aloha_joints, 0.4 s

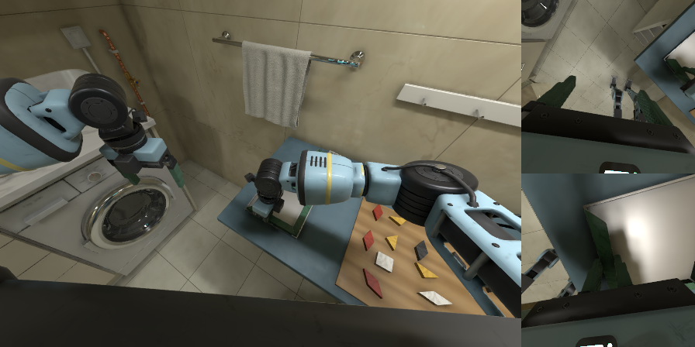R joints 98 11 -100 87 76 -77 17, 461 -1 811, 1 0 -100, 88 -47 1, 23. L joints 108 60 -79 117 92 -98 57, 432 286 1011, 0 0 -100, 0 -100 0, 110. Torso joints 445. Base. Camera 170 5 1356, 66 4 -75, 7 -100 0
[1.893, 1.050, -1.373, 2.050, 1.608, -1.711, 1.000, 1.00, 1.712, 0.194, -1.745, 1.524, 1.322, -1.341, 0.303, 0.21, 0.445, 0.000, 0.000, 0.000]

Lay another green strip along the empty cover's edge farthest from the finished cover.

[1.892, 1.051, -1.373, 2.051, 1.608, -1.711, 1.000, 1.00, 1.702, 0.192, -1.749, 1.520, 1.313, -1.333, 0.307, 0.13, 0.445, 0.000, 0.000, 0.000]
